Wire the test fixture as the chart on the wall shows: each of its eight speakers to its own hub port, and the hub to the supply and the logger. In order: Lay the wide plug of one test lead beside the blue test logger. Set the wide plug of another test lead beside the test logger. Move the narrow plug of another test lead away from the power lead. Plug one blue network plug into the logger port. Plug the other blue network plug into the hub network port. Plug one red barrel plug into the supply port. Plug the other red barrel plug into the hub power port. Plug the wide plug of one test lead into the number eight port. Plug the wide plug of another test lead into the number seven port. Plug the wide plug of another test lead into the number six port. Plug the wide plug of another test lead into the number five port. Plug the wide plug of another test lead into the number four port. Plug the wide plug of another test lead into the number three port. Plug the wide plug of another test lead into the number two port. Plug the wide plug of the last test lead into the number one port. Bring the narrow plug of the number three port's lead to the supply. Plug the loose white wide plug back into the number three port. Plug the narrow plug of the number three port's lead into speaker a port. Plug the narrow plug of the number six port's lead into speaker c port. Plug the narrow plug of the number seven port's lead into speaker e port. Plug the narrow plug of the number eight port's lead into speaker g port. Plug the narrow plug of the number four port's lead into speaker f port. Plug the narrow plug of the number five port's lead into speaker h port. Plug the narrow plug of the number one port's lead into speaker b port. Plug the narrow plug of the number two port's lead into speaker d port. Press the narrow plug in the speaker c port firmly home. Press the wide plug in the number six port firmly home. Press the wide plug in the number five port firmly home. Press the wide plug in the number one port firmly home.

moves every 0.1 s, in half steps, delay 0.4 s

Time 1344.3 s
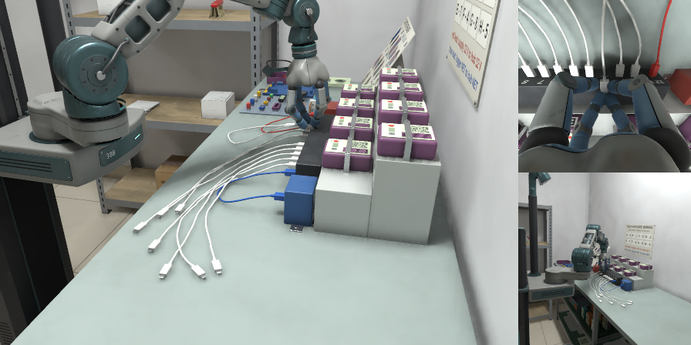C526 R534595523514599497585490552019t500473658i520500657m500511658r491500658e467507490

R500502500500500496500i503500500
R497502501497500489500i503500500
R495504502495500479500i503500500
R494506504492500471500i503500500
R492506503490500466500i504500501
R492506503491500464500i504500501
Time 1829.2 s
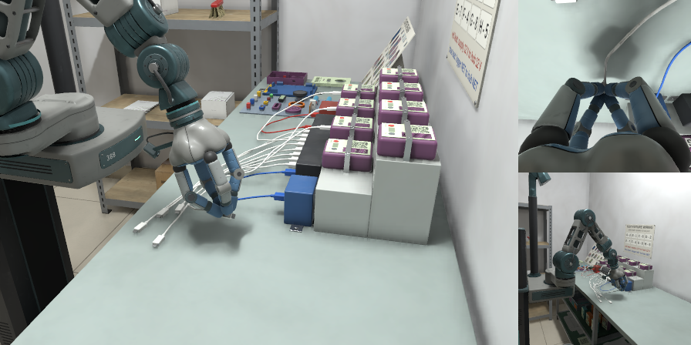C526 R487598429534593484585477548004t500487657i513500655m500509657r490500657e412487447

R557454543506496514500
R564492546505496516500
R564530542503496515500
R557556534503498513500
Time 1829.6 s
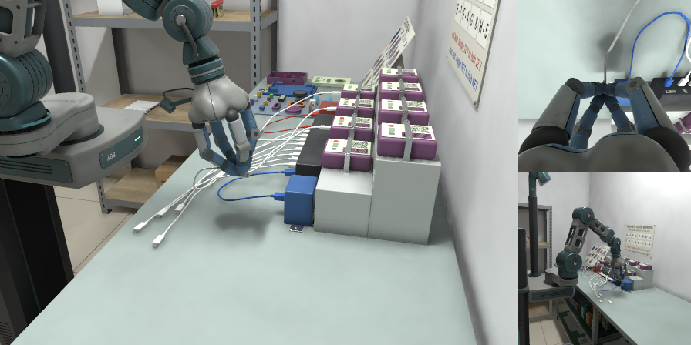C526 R494582439527596492585480550004t500487657i513500655m500509657r490500657e414486448

R546560519503498508500e572538505
R538554506e555534501
R524540497500500500500
R517528497
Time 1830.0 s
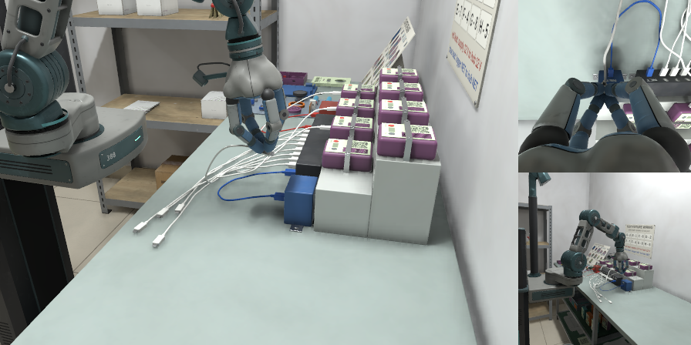C526 R507582448516599496585488551004t500487657i513500655m500509657r490500657e432490450

R508520497
R503514499
R500510500
R500508500
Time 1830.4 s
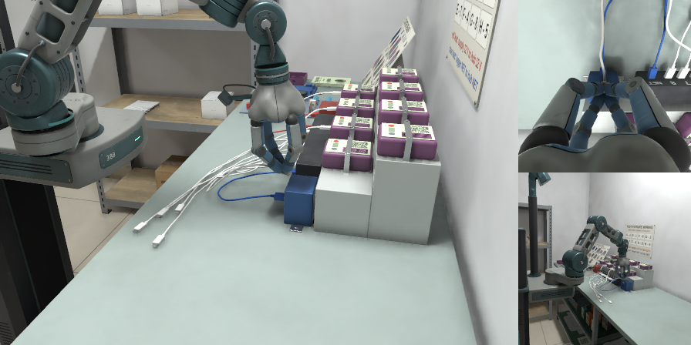C526 R513592449513599497585491552004t500487657i513500655m500509657r490500657e441495450

hold
hold
Rt500497500i502500500m500493496r506500497
hold
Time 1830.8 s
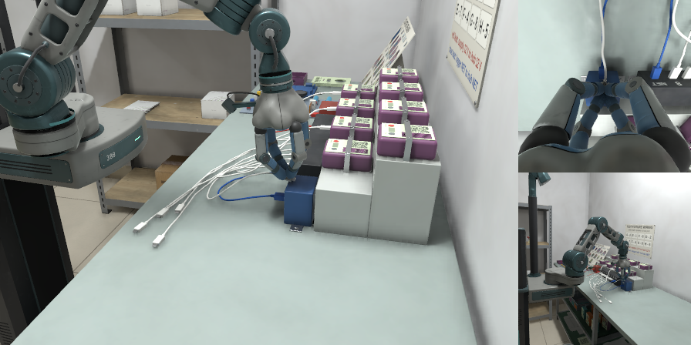C526 R515594449513599497585490552003t500487657i513500655m500509657r491500656e442496450

Ri502500500
Rt500497499i502500500m500494497
Ri502500500
R498506499t500497499i502500500
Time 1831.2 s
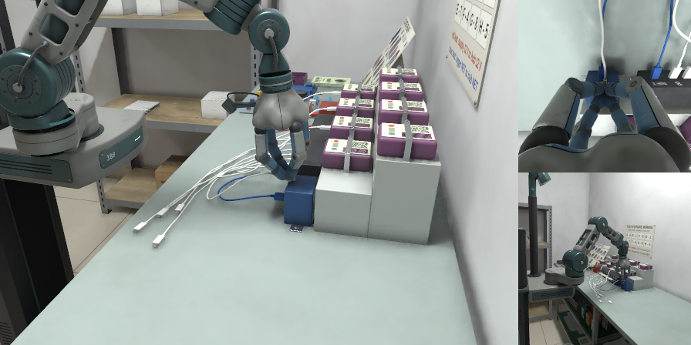C526 R515595449514599497585490552004t500484657i515500655m500508656r492500656e442496450

Rt500497500i502500500r506500497
Rt500497500i502500500
Rt500496500i502500500
Rt500495501i502500500m500492496
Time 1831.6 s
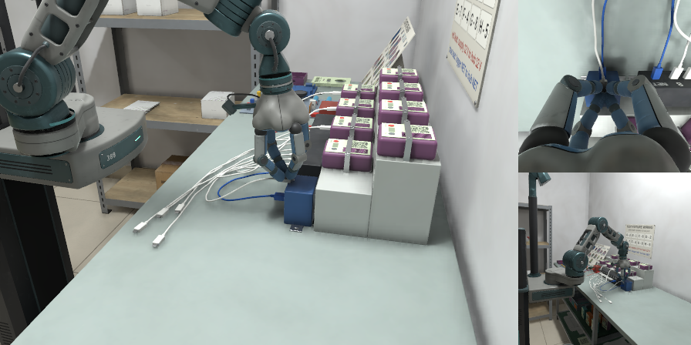C526 R515595449513599497585490552008t500481656i517500656m500509657r491500656e443496450

Rt500494501i503500500
Rt500495501i503500501
Ri504500501
Ri504500501
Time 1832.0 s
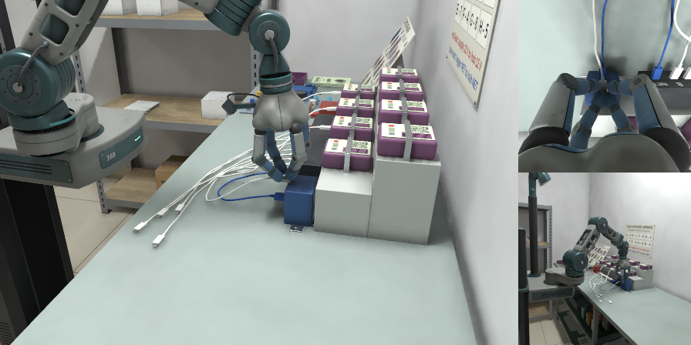C526 R515595449513599497585490552014t500476657i519500656m500510658r491500657e443496450

Ri504500501
Ri504500501
Ri504500501
hold
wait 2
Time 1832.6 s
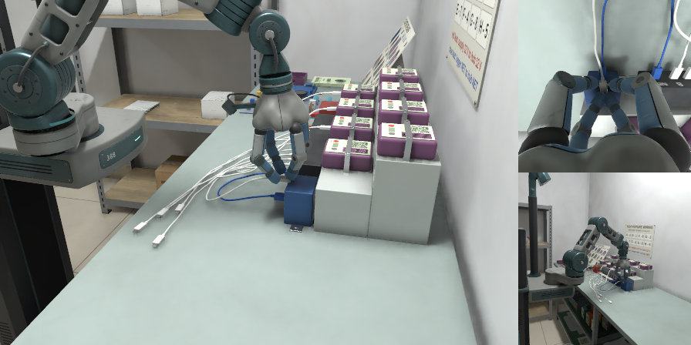C526 R515595449513599497585490552019t500471658i525500657m500510658r491500657e443496450

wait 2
R498504499500500496500
R496506498498500490500
R494506499494500481500
R494506499492500471500
R494508499492500467500
R494508499493502465500
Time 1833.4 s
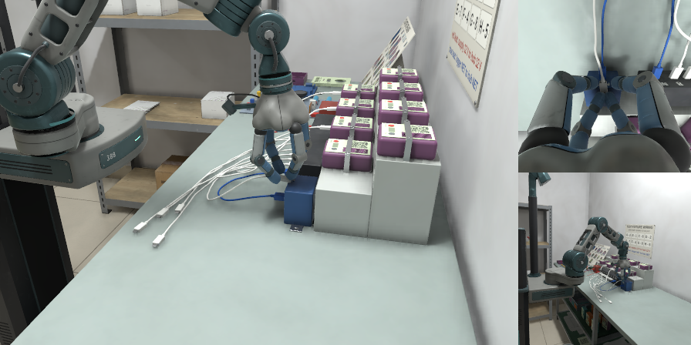C526 R515595449515599497585489552019t500471658i528500658m500510658r490500657e442496450

R493508501492502467500
R494506499491500469500
R496506500492500476500
R498504499495500484500
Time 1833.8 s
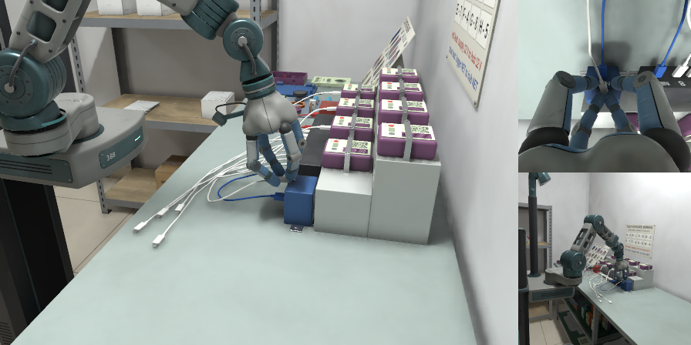C526 R514596449533594492581476553019t500471658i528500658m500510658r490500657e434493451

R498502499
hold
R500502500500500500500
hold
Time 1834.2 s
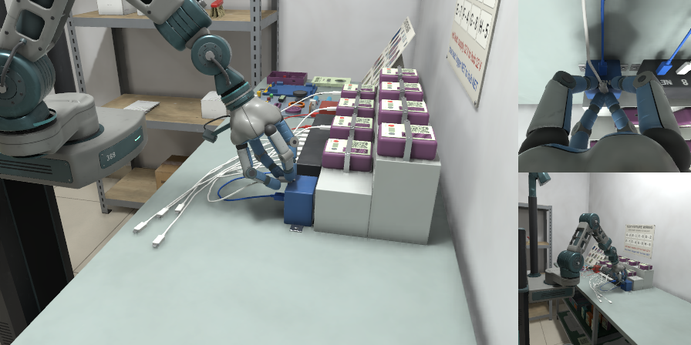C526 R514596449553584487575461554019t500471658i528500658m500510658r490500657e428492453

hold
R501502498
R501504498
hold
hold
Rt500504500
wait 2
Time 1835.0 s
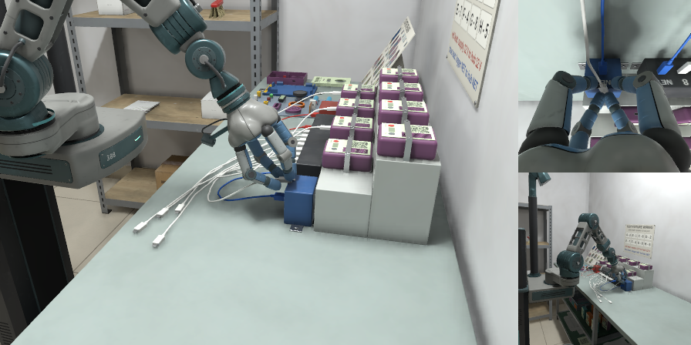C526 R514597449555582486573459555019t500471658i528500658m500510658r490500657e427492454

Rt500504500
Rt500506499
Rt500507498
hold
Rt500503498
Rt500498498
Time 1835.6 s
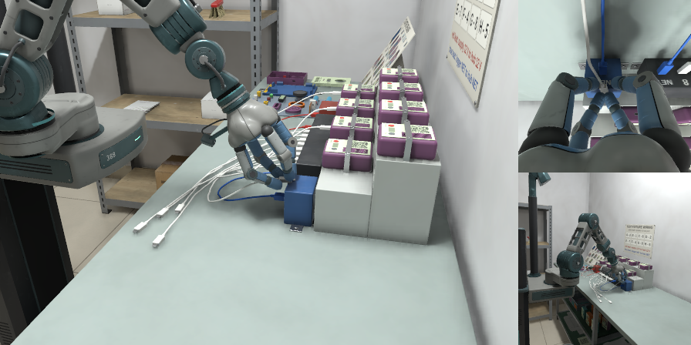C526 R514597449556582486573459555016t500475658i528500658m500510658r490500657e427492454

Rt500495499
Rt500493501
Rt500495502
Rt500502502i495500500m500495500r499500501
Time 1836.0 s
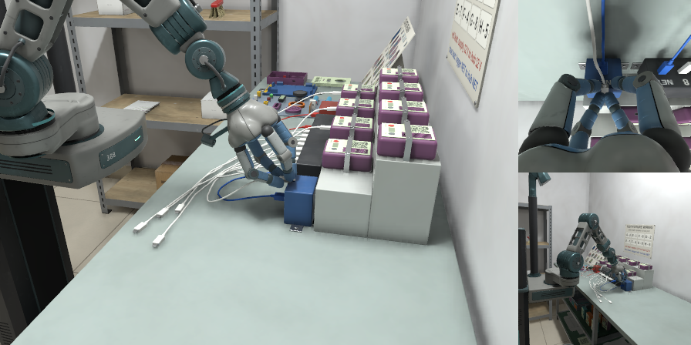C526 R514597449556582486573459555012t500479656i528500658m500510658r490500657e427492454

Rm500496500
Rt500505500i495500500r499500500
Rt500506500i495500500
Rt500506500i495500500
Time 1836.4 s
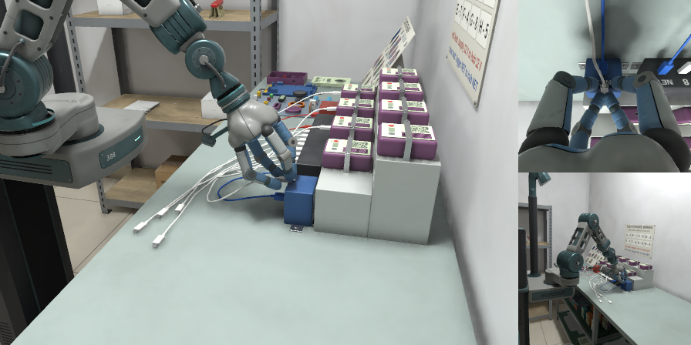C526 R514597449556582486573459555018t500473657i528500658m500510658r490500657e427492454

Rt500501499i495500500
Rt500503499i499500500m500495498r503500499
Rt500514493i482500490m500478487r520500489
Rt500526485i466500477m500463471r535500474
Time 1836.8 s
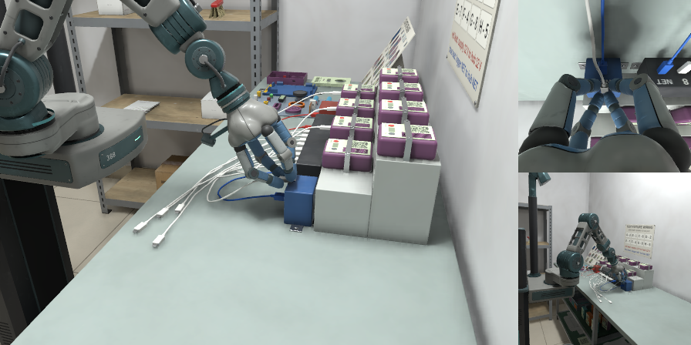C526 R514596449556582486573459555012t500479658i522500658m500509659r487500658e427492454

Rt500532479i457500466m500454457r543500462
Rt500530480m500455459
Ri460500468m500456459
Rr540500464
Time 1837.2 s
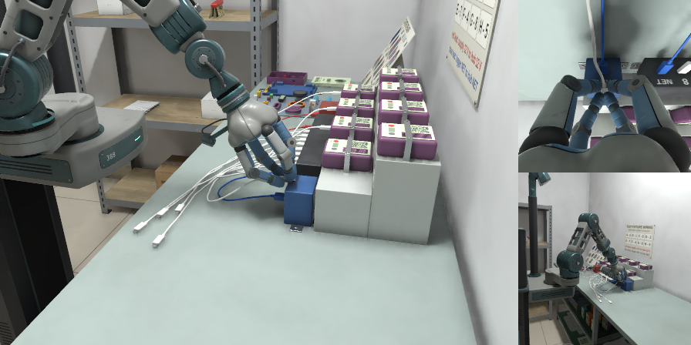C526 R514596449556582486573459555008t500481657i518500657m500508659r490500657e427492454

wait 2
Rt500523487m500485489r510500492
Rm500508501r492500500
Rt500524487m500510502r484500505
Rm500519507r481500507
Rm500519506r481500506
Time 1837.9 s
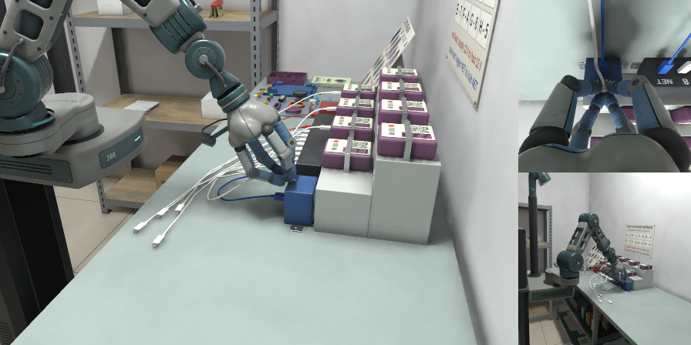C526 R514596449556582486573459555006t500483656i517500656m500507658r491500656e427492454

Rt500524486m500520505r480500504
Ri465500475m500520504r480500503
Rt500522488i466500475m500520503r480500502
Rm500520501r480500501
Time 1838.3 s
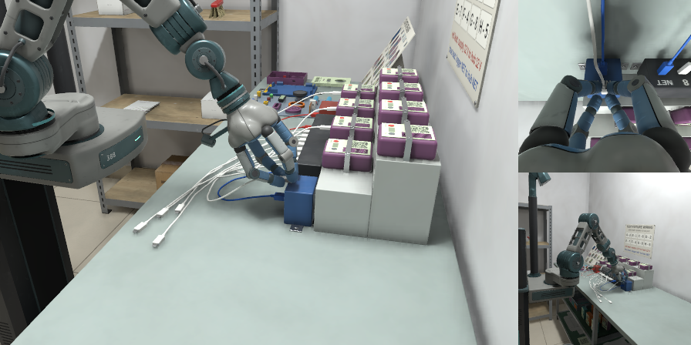C526 R514597449555582486573460555016t500482657i517500656m500517660r477500660e427492454

Rm500521500r480500499
Rm500521499r480500498
hold
hold
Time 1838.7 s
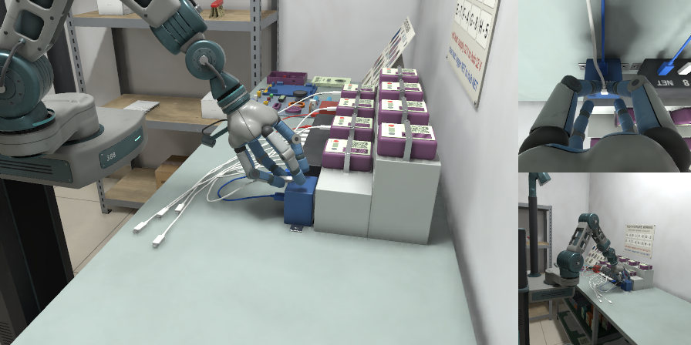C526 R514597449555582486573460555044t500482657i517500656m500545667r450500665e427492454

R497498501
R495494502
R485488503
R478484507
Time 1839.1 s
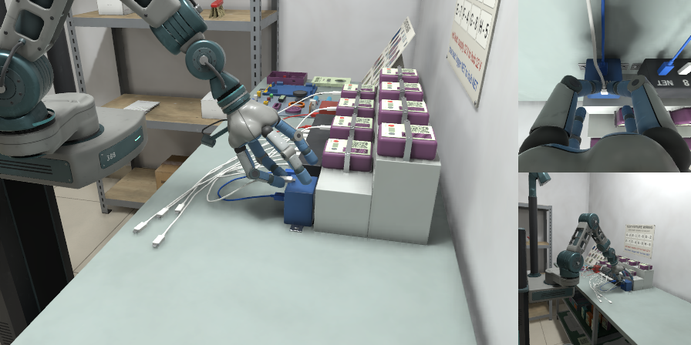C526 R514597449555582486573460555066t500482657i517500656m500567666r429500664e427492454

R471478517501500498500
R474476529500500496500
R491476549497502492500
R512480565497502489500
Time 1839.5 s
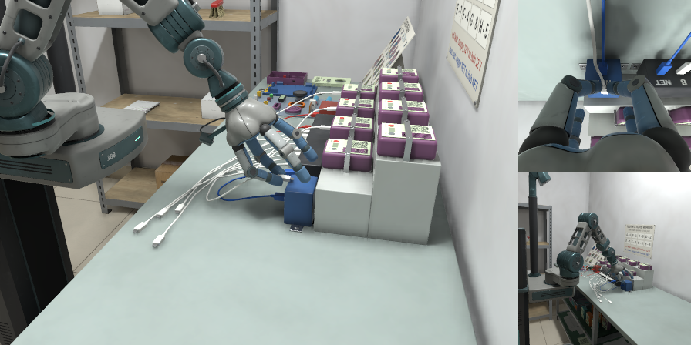C526 R511595449555582486573460555068t500482657i517500656m500568666r428500663e424491454

R529486566496502487500e515510537
R539492556497502489500e525516535
R532498534497502492500
R524502515
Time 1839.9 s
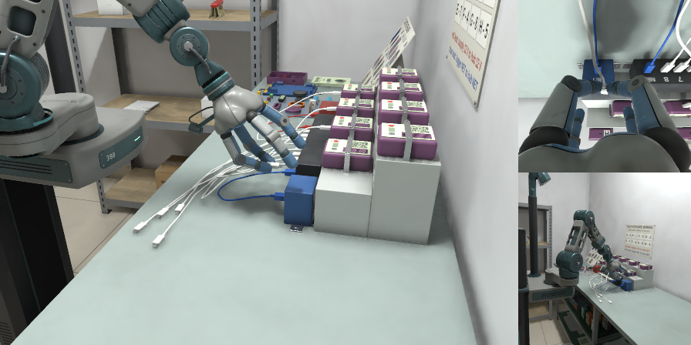C526 R508590457559579485572457554068t500482657i517500656m500568666r428500663e420489457

R513500505
hold
R500500500
hold
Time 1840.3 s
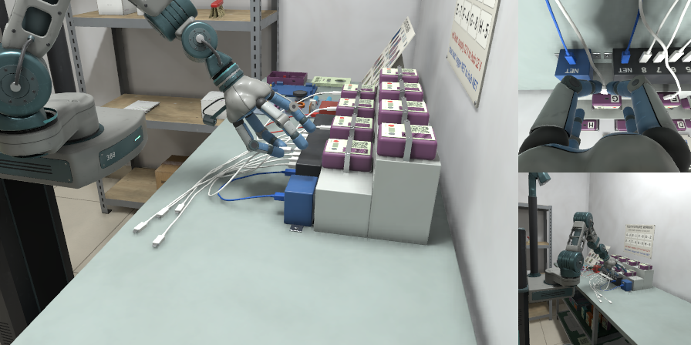C526 R515589467564575483570453554068t500482657i517500656m500568666r428500663e425491463

Rm500507497r490500496
hold
Rm500507497r489500496
Rm500507496r492500497
Rm500507496
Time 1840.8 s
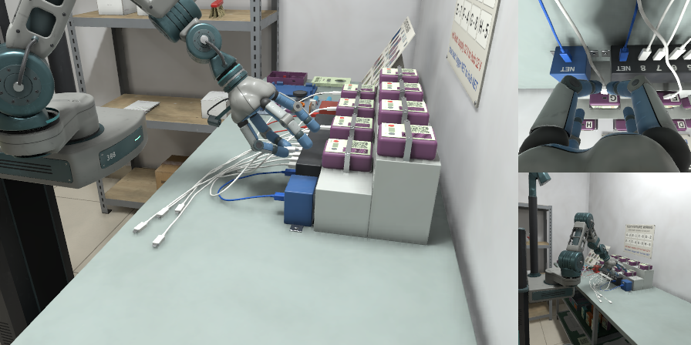C526 R516589467564575483569453555068t500482657i517500656m500568666r428500663e425492463

Rm500507496
Rm500504497
hold
hold
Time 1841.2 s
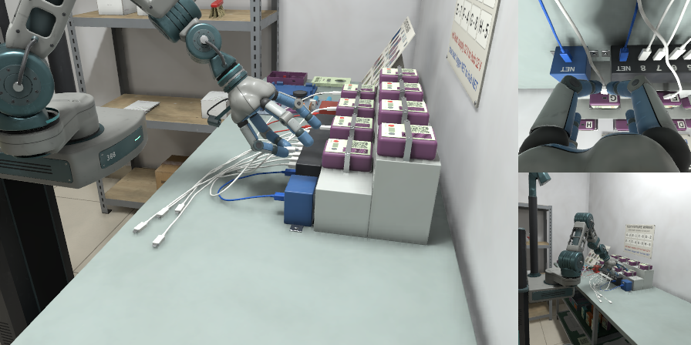C526 R516589467564575483569453555077t500482657i517500656m500578661r415500659e425492463

hold
R507500499499500502500
R515500497498502504500
R530500493495504504500
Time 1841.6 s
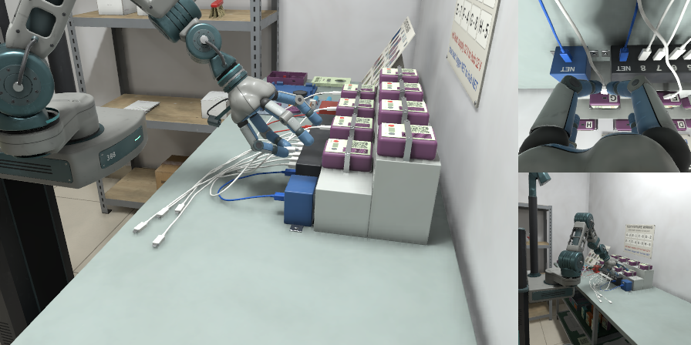C526 R516589467564575483569453555082t500482657i517500656m500583658r413500658e425492463

R538500492495504506500
R539500491495504506500
R533498492495502506500
R522500496
